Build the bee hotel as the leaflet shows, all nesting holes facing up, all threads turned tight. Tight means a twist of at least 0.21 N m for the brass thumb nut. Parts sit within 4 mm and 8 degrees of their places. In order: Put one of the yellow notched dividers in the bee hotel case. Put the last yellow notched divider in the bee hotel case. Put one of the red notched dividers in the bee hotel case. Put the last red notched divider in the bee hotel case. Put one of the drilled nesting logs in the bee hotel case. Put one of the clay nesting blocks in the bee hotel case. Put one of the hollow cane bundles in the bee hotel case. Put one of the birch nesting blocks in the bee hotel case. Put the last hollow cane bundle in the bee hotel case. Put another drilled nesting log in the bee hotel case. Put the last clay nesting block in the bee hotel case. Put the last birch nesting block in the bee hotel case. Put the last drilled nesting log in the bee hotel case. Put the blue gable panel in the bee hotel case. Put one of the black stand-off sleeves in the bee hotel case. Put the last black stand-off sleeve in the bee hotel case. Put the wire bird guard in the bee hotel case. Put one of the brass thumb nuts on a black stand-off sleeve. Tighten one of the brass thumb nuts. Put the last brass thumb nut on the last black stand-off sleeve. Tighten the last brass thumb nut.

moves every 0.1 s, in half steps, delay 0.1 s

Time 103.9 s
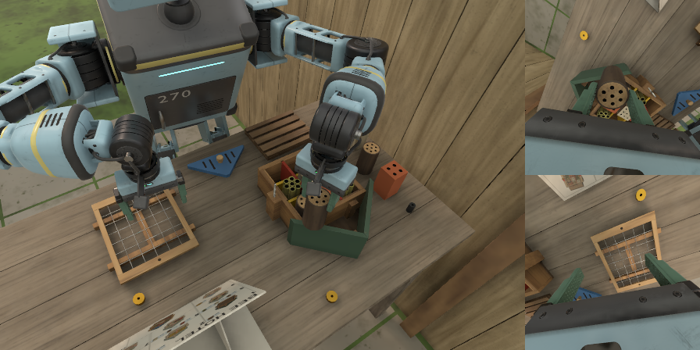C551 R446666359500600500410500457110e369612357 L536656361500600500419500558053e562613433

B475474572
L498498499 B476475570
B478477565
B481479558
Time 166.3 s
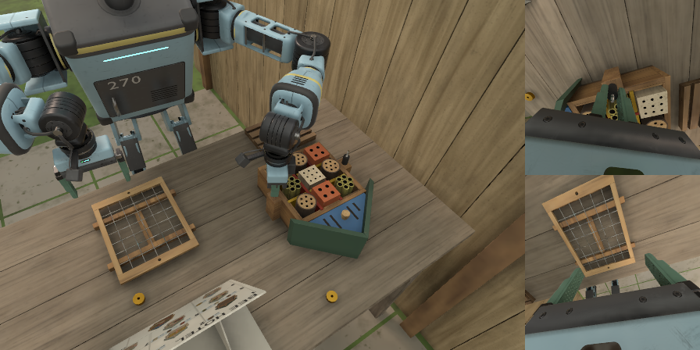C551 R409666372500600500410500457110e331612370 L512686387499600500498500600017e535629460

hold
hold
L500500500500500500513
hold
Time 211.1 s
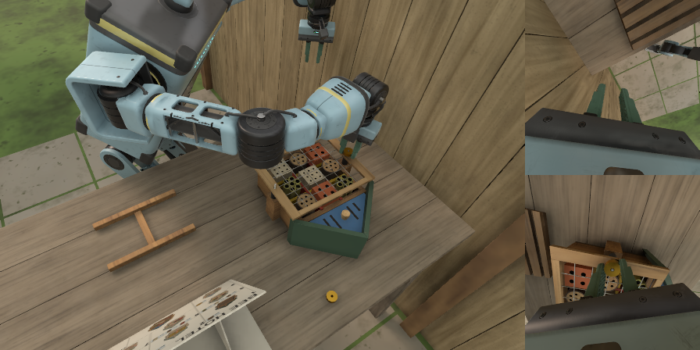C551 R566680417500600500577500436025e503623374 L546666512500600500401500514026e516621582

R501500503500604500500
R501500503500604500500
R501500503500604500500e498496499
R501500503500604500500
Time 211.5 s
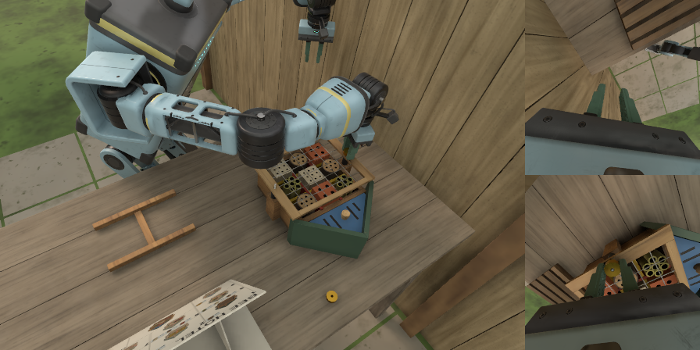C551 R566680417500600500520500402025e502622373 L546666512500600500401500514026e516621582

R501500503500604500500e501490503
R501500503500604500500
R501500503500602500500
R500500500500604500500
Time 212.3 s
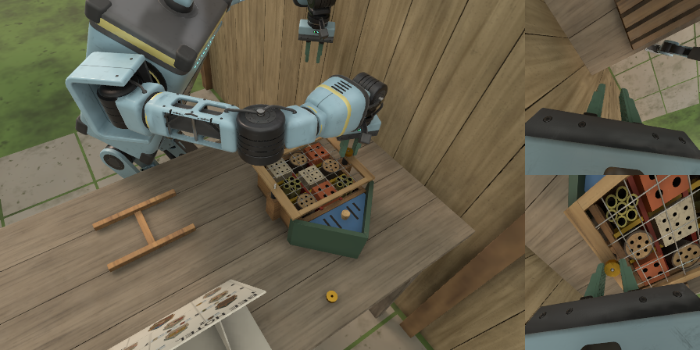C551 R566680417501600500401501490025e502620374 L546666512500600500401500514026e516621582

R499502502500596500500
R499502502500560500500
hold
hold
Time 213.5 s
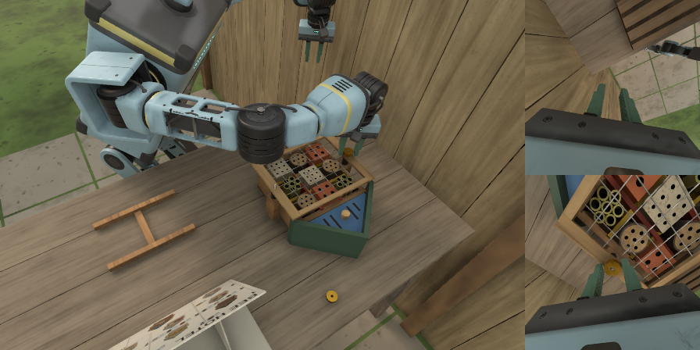C551 R566680418500600499400500505032e502620374 L546666512500600500401500514026e516621582

R500498500500396500500
R500500500500396500500e502500501
R501502498500396500500
R501500498500396500500
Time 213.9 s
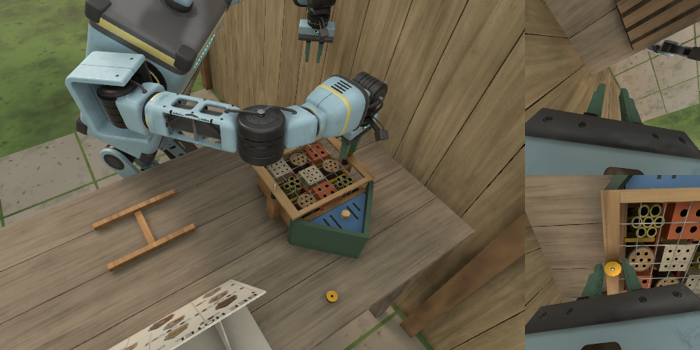C551 R566680418501600500433500426032e502621374 L546666512500600500401500514026e516621582

R500500500498396499500e502500501
R500500500498396499500
R499500502500396500500
R500500500499396502500
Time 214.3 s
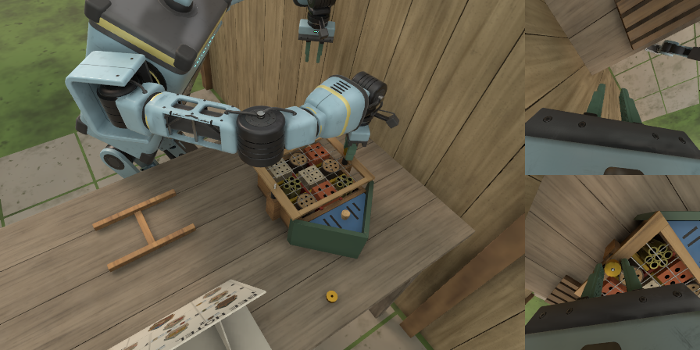C551 R566680417501600499506499400032e502621373 L546666512500600500401500514026e516621582

R501500498499396502500e501498503
R500500500500398500500
R500498500500398500500
R500500500500396500500e502500501
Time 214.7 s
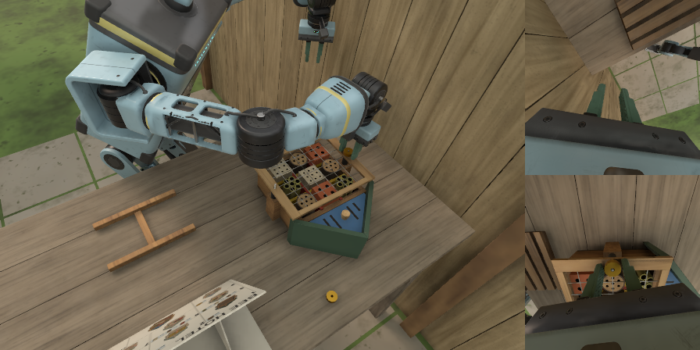C551 R566680417501600500574499433032e502622373 L546666512500600500401500514026e516621582

R502500501500396500500
R500500500498396499500
R500500500498396499500
R500500500500396500500e500500500
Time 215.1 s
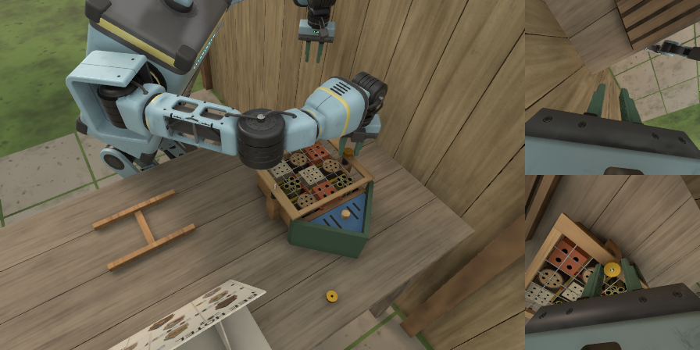C551 R566680417501600500600499505032e502623373 L546666512500600500401500514026e516621582

R500500500500398500500
R500500500500398500500
R498502499499396502500e500502500
R500500500498396499500
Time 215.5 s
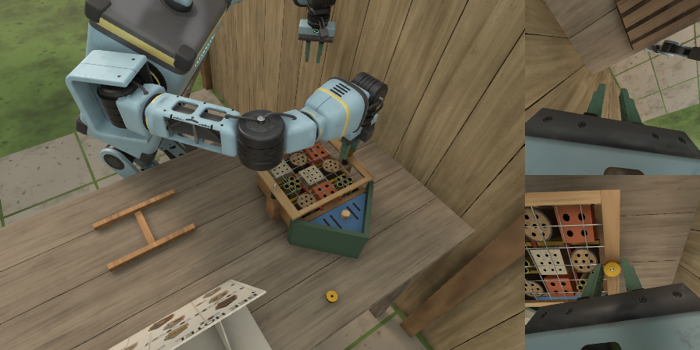C551 R566680417501600500567500574032e502624373 L546666512500600500401500514026e516621582

R502498501500398500500
R500500500500396500500e498498499
R500502500500404500500
R500500500500440500500
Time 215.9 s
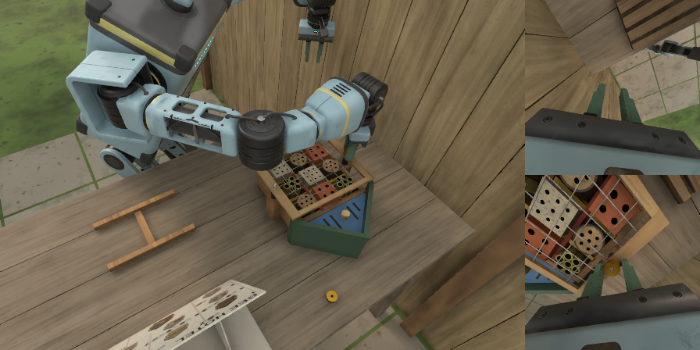C551 R566680417501600500496500600032e502624373 L546666512500600500401500514026e516621582

R499500502500478500500
hold
R501500498500500500479
hold
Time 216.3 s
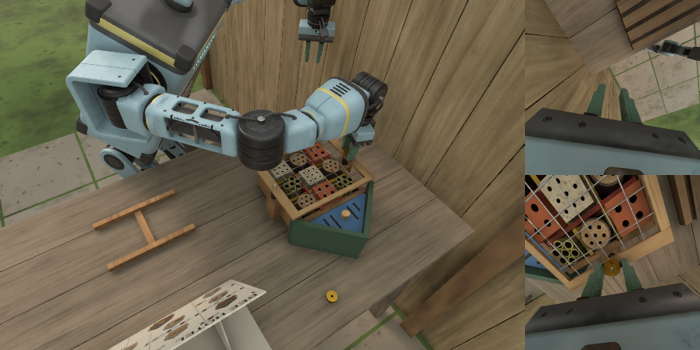C551 R566680418501600500478500597032e502624373 L546666512500600500401500514026e516621582

hold
hold
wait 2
R499500502500544500500
R499500502500588500500e500496500
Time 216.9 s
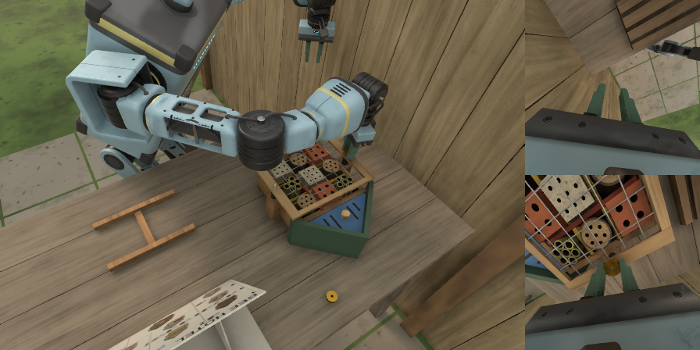C551 R566680417501600500482500598025e502624373 L546666512500600500401500514026e516621582

R499500502500602500500
R499500502500602500500
R499500502500604500500e498496499
R499500502500604500500
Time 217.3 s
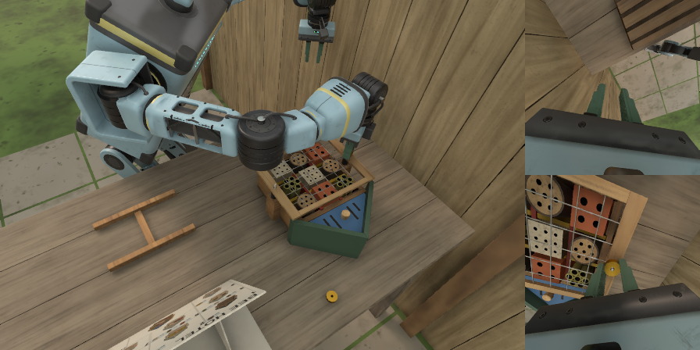C551 R566680417501600500555500583025e502624373 L546666512500600500401500514026e516621582

R499502502500604500500
R499502502500604500500e501494503
R501502503500604500500
R501502503500604500500
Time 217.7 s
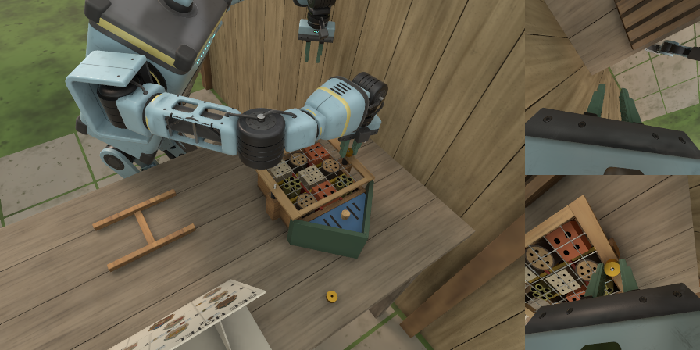C551 R566680417500600499598500520025e502623374 L546666512500600500401500514026e516621582

R501502503500602500500
R501502503500602500500e498496499
R501502503500604500500
R501502503500604500500
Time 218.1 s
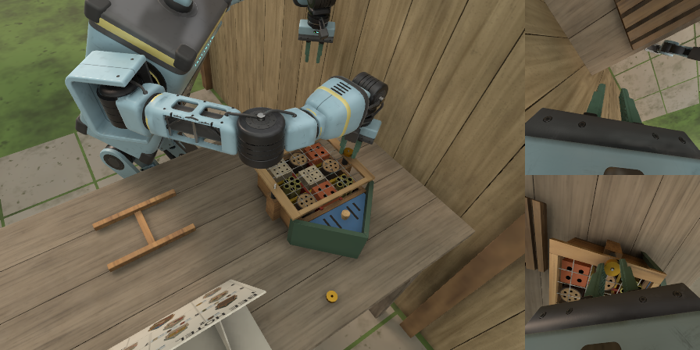C551 R566680417500600499584499445025e502622374 L546666512500600500401500514026e516621582

R501502503500604500500e498498499
R501502503500604500500
R501502503500602500500
R502502501500602500500e501494503
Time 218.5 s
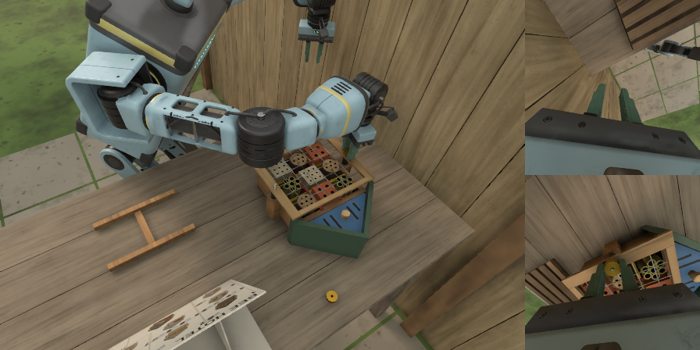C551 R566680417500600500529500404025e502622374 L546666512500600500401500514026e516621582

R502502501500604500500
R502502501500604500500
R502502501500604500500e498498499
R502502501500598500500
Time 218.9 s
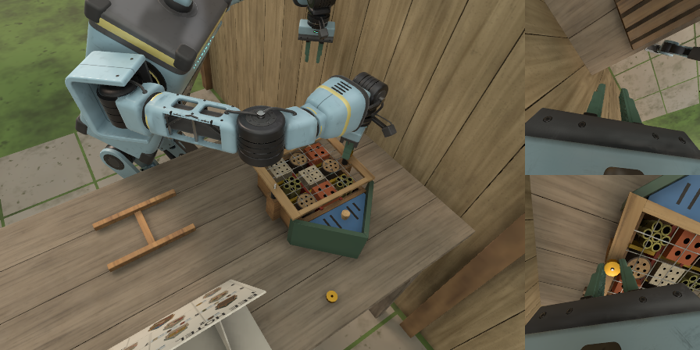C551 R566680417500600500445500416025e502621374 L546666512500600500401500514026e516621582

R502502501500572500500
R502502501500544500500
R502502501500532500500
R500502500500528500500e498492499
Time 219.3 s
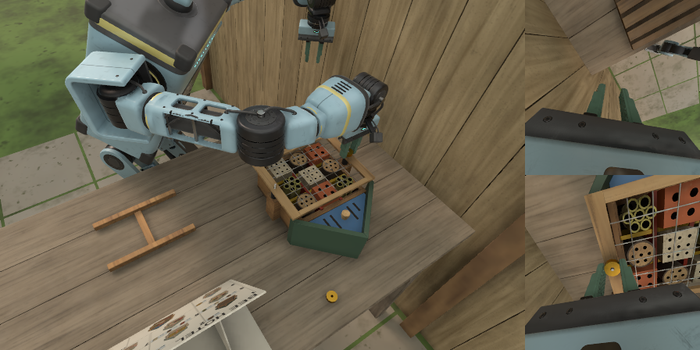C551 R566680417500600500414500449025e502621374 L546666512500600500401500514026e516621582

R500502500500528500500
R500502500500528500500
R500502500500528500500
R500502500500528500500
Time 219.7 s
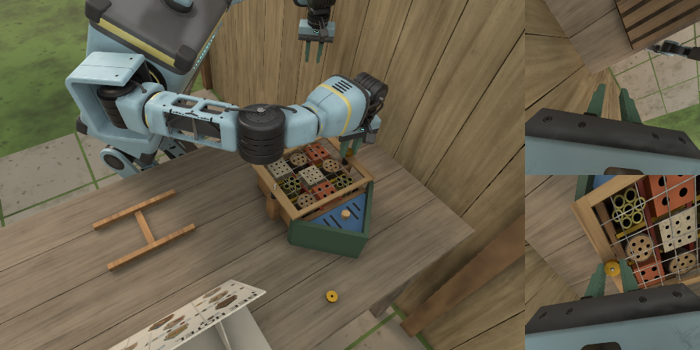C551 R566680417500600500404500471025e502620374 L546666512500600500401500514026e516621582

R500502500500528500500
R500502500500528500500
R500502500500522500500
R500502500500514500500
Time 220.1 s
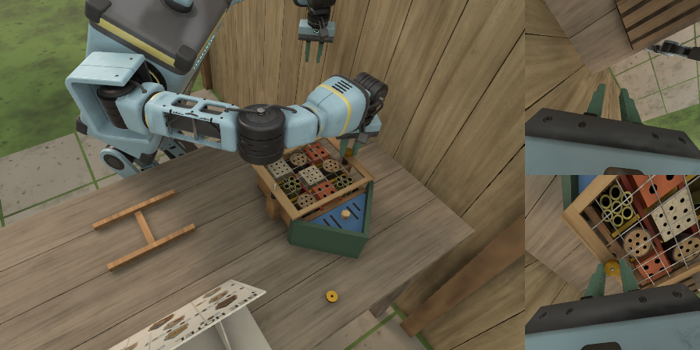C551 R566680417500600500401500490025e502620374 L546666512500600500401500514026e516621582

R500500500500496500500
hold
hold
hold
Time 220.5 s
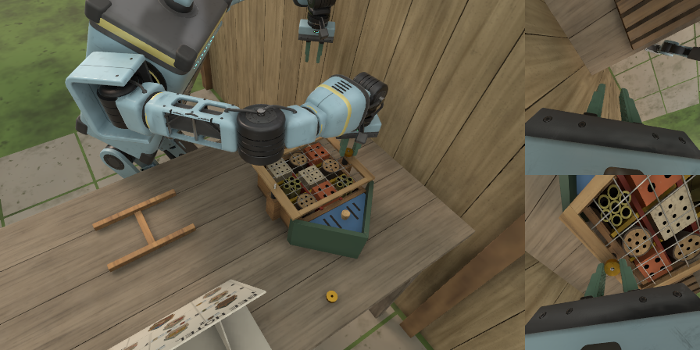C551 R566680417500600500400500490025e502620374 L546666512500600500401500514026e516621582

hold
R500500500500504500500
R500500500500510500500
R500500500500510500500
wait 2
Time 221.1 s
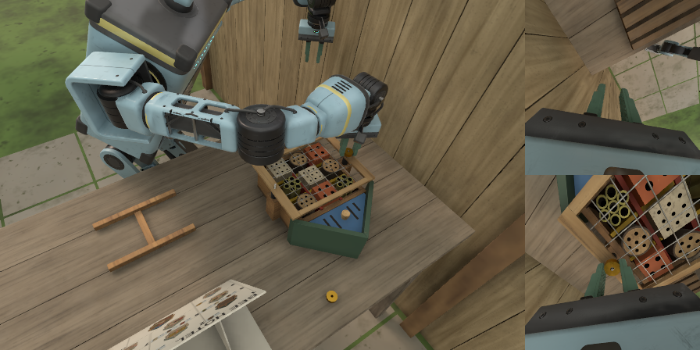C551 R566680418500600500400500494025e502620374 L546666512500600500401500514026e516621582

R500500500500504500515
hold
R500500500500502500500
hold
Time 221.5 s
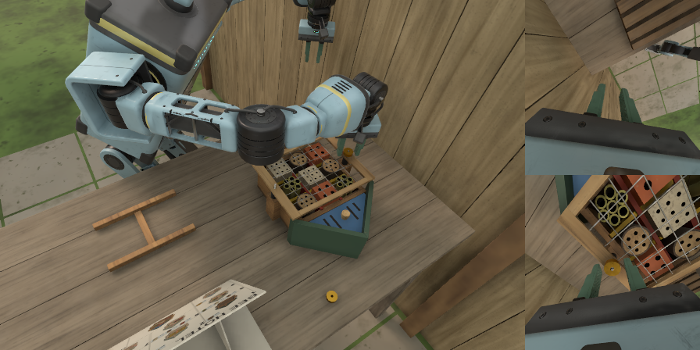C551 R566680418500600500400500495040e502620374 L546666512500600500401500514026e516621582

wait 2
R501474498500498500500
R501450491500494500500
R505448458500484500500
R509466423500472500503e484484466
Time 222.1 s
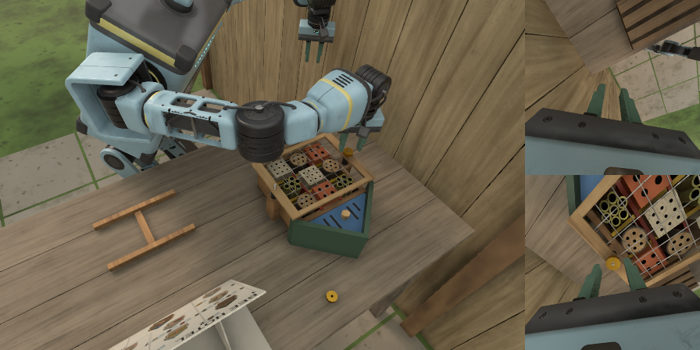C551 R566675417501600500400501493040e502618373 L546666512500600500401500514026e516621582

R515480401500468500500e480490461
R515492394500470500500e481500462
R512498392500470500500e481506462
R509502392500470500500e481504467
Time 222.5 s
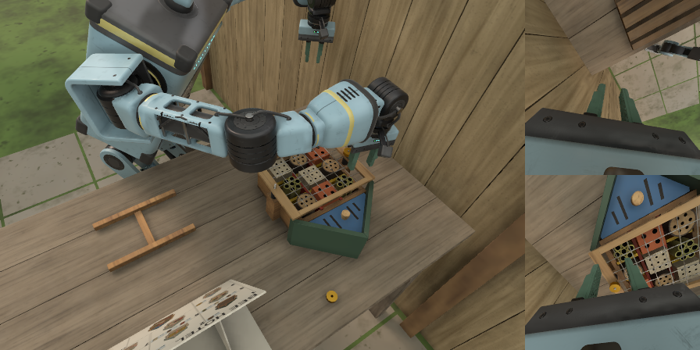C551 R569669394501600500405501469043e498616365 L546666512500600500401500514026e516621582

R502506392500470500500
R495510392500468500503
R483518395499468502500
R480516397498468499500
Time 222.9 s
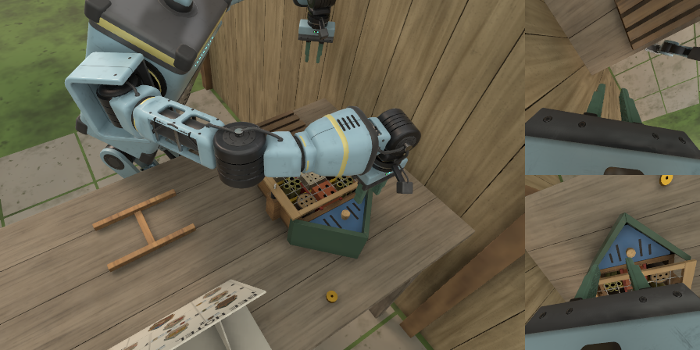C551 R569671373500600500413500450046e493618358 L546666512500600500401500514026e516621582

R469520400498470499500e460508451
R460524402500470500500e455506451
R458528405500470500500
R455536410500468500504
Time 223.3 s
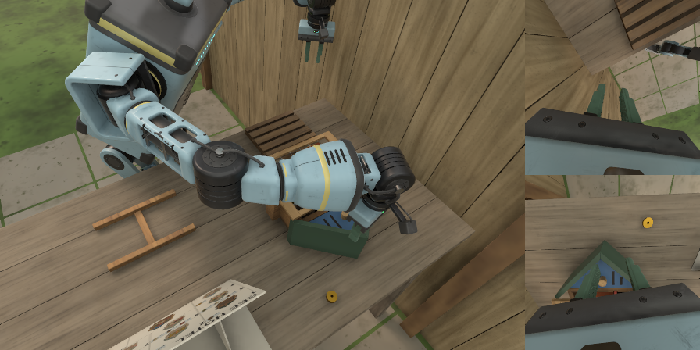C551 R562675351500600500427500432046e485620347 L546666512500600500401500514026e516621582

R456548416498466499500
R460560425498466499504
R467576439500466500500
R477584455500466500500e486532489
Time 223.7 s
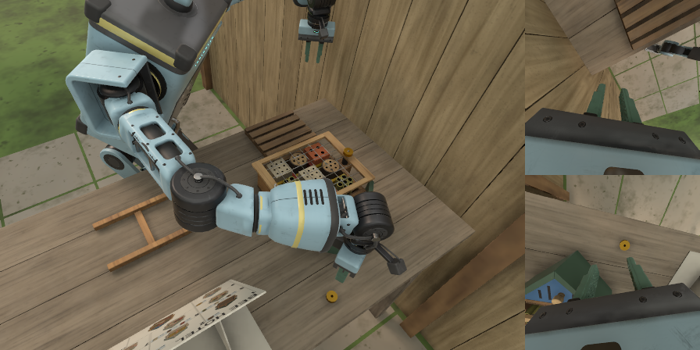C551 R552688330500600500449500414051e475626339 L546666512500600500401500514026e516621582

R487576473500472500500
R493558489498482499500
R499532497498490499500
hold
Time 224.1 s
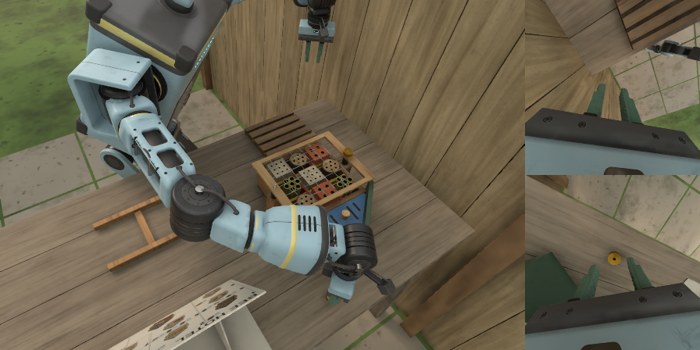C551 R549703325501600499466500406051e473632337 L546666512500600500401500514026e516621582

R500500500
hold
R500502500
R499518497500506500500
R498536496502508501500
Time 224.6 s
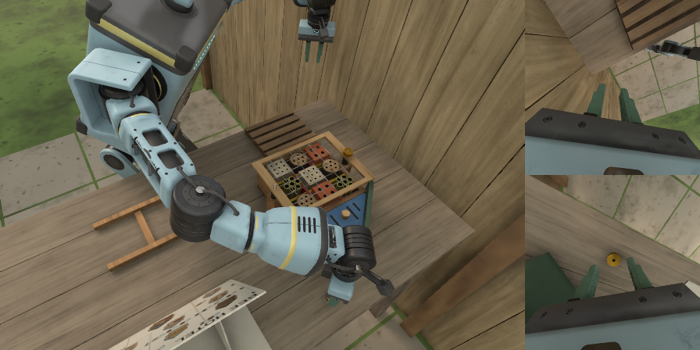C551 R549703325501600499466499406051e474633337 L546666512500600500401500514026e516621582

R497542498502506501500
R500536500
R500520500
R500506500
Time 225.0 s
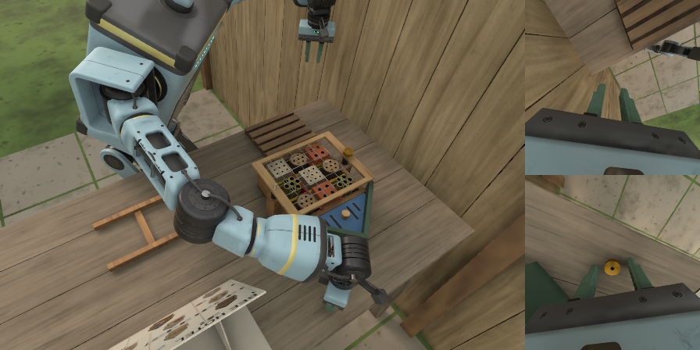C551 R548712325500600500462500407051e475637339 L546666512500600500401500514026e516621582

hold
R500500500500500500468
hold
hold
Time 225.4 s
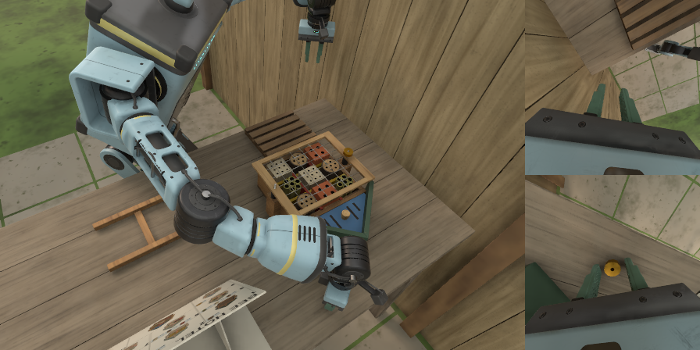C551 R548712325500600500462500407036e475637339 L546666512500600500401500514026e516621582

hold
hold
hold
R498482499500494500492
R497462501500486500500
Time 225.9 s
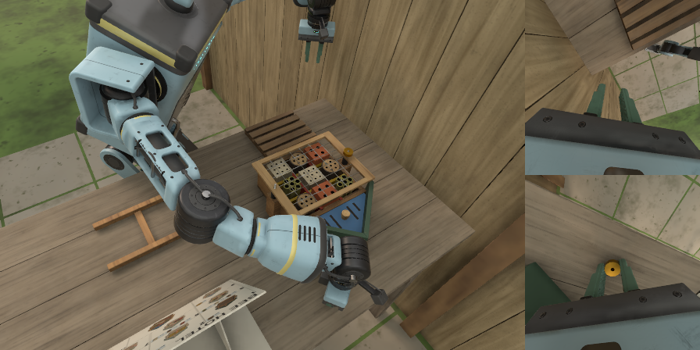C551 R548712325500600500462500407025e475637339 L546666512500600500401500514026e516621582

R492456505500474500500
R486460510500466500500e484474485
R483464513500462500500
R481464514500462500500
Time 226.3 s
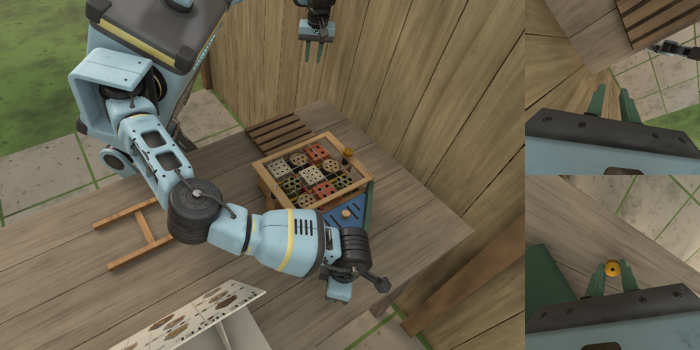C551 R547704326500600500480500402025e472633336 L546666512500600500401500514026e516621582

R478468517499462502500
R477466518500462500500
R474468519500462500500
R472468518502462501500
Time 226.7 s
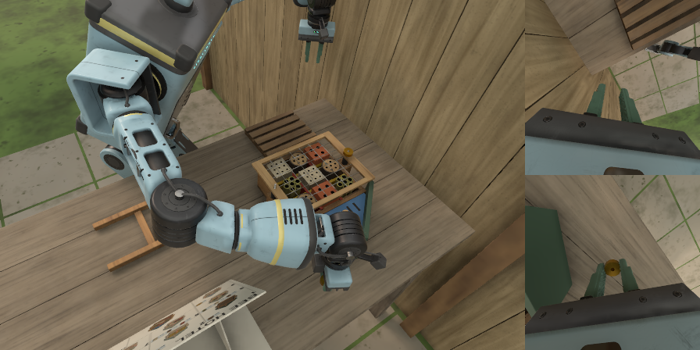C551 R542696329500600499509499400025e466629332 L546666512500600500401500514026e516621582

R473470521502462501500
R473470521500462500500e477482488
R473468521500462500500
R471470520500464500500
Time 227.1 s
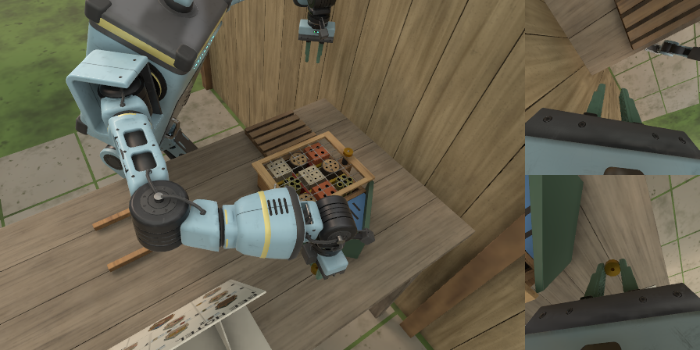C551 R536689334501600499537499407025e459626329 L546666512500600500401500514026e516621582

R471470520500462500500
R473470521502462501500
R473470521501462503500
R473470521499462502500
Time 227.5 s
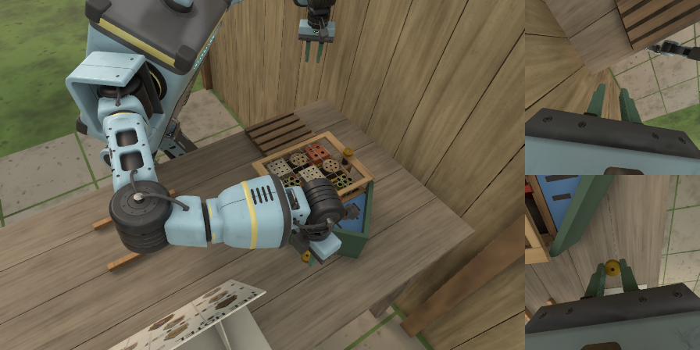C551 R530682338501600500562500422025e453624327 L546666512500600500401500514026e516621582

R473470521500462500500
R474472522500462500500
R476476523500462500500
R478478527500462500500e488488497
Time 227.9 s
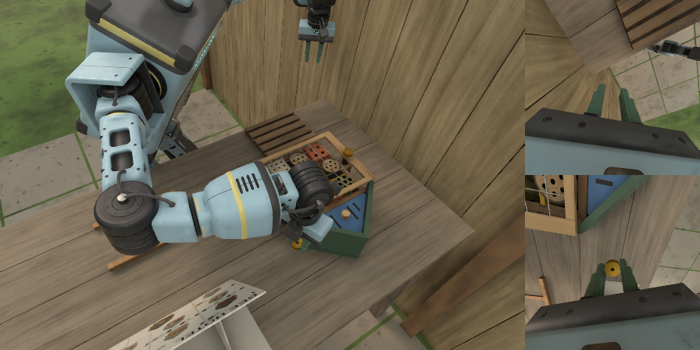C551 R524676343500600499582499443025e449623325 L546666512500600500401500514026e516621582

R479480529500462500500
R481482530502464501500
R482484532501464503500
R486486534499462502500
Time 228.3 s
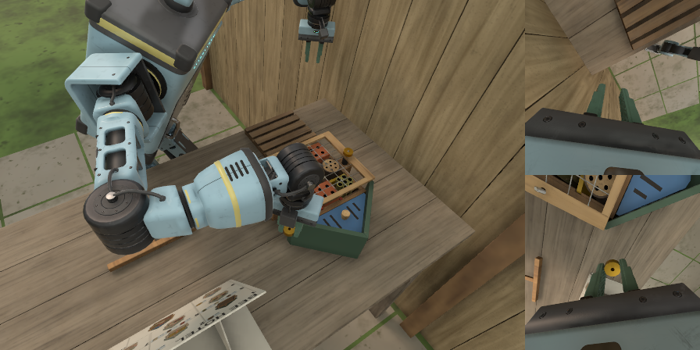C551 R520672349500600500595500469025e446621325 L546666512500600500401500514026e516621582

R488490537500462500500
R487492539500462500500
R489494540500462500500
R492496542502462501500
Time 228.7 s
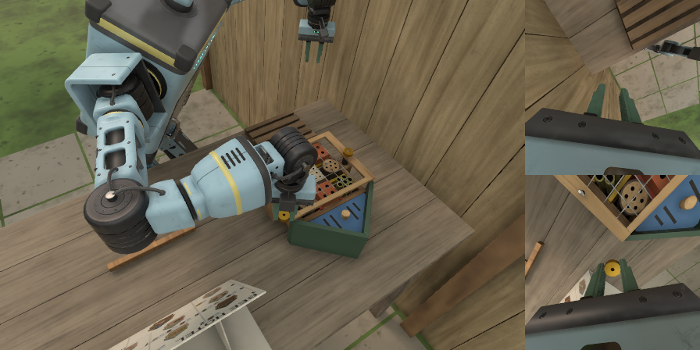C551 R517669357500600499600500498025e447621325 L546666512500600500401500514026e516621582

R493500545502462501500e514492504
R493500545500462500500
R493500545500462500500
R494500543500462500500
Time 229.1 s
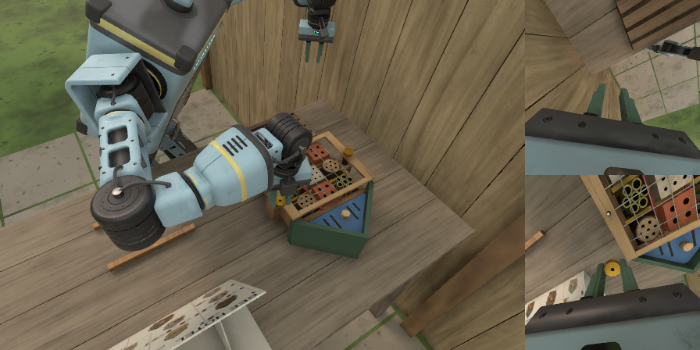C551 R515669367500600499596500527025e450619326 L546666512500600500401500514026e516621582

R496500545500462500500
R495500546500462500500
R495500546500464500500
R494500543500466500500
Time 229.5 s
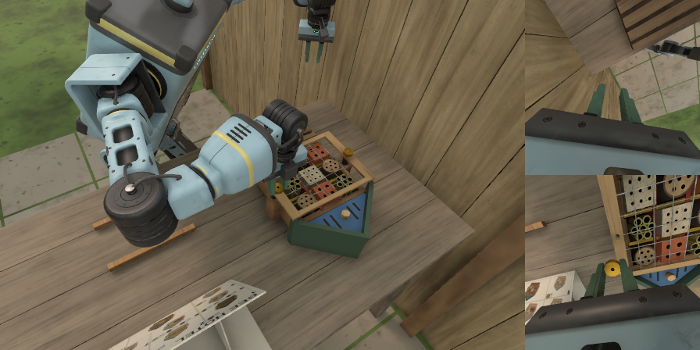C551 R514669377500600499584500554025e455619328 L546666512500600500401500514026e516621582

R495500535502470501500
R496500526502478501500e511494505
R499500513501488498500e505494503
Re500498500
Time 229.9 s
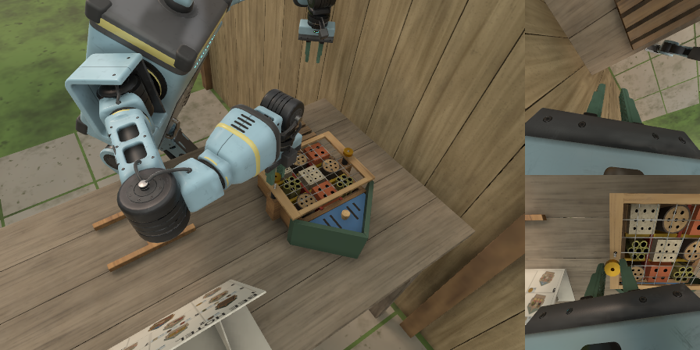C551 R513669385500600500570500571025e459619330 L546666512500600500401500514026e516621582

R500500500
hold
hold
hold
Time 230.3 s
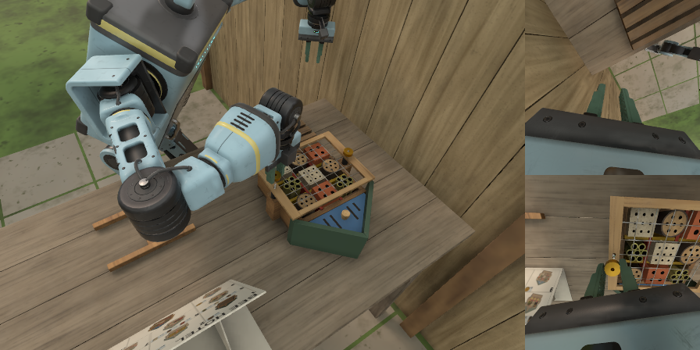C551 R513669385501600500569500572025e459618330 L546666512500600500401500514026e516622582

R500502500
R500506500
R500510500
R502512501
R502512501
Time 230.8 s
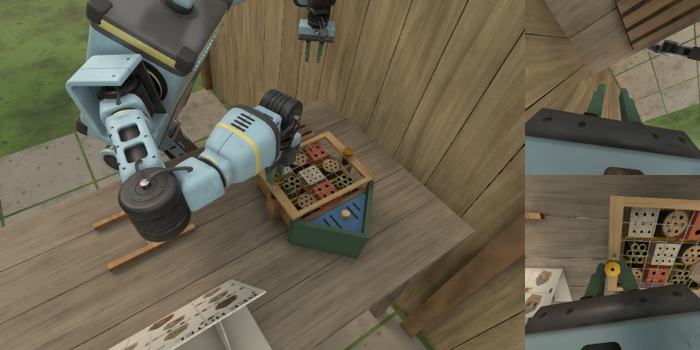C551 R513670385501600499569500572025e460619330 L546666512500600500401500514026e516622582

R501510503
R501510503
R502510501
R502512501
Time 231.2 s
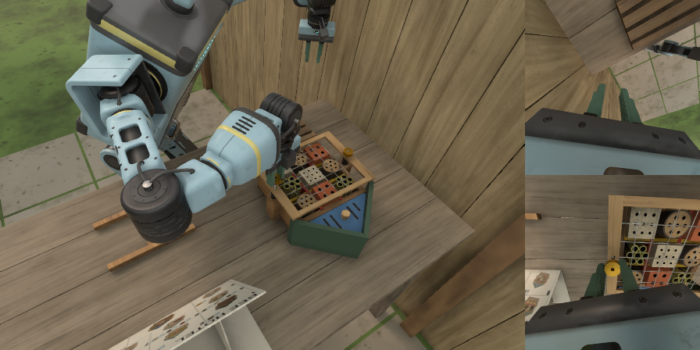C551 R513672386501600500569500572025e460620330 L546666512500600500401500514026e516622582

R502512501
R499510502
R499508502
R500508500
